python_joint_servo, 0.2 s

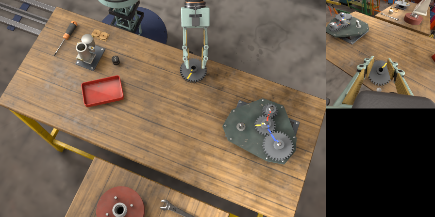R joints 19 50 140 42 -56 10, 594 -388 91, 30 -69 -66, -92 -39 -1, 55. Torso joints 258. Camera 841 -1157 1604, -18 32 -93, 92 39 -5
arm.servo_j([0.325, 0.878, 2.444, 0.736, -0.975, 0.178])
arm.gripper.move(0.055)
torso.move(0.258)

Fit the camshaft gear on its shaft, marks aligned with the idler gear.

arm.servo_j([0.298, 0.890, 2.435, 0.823, -0.964, 0.180])
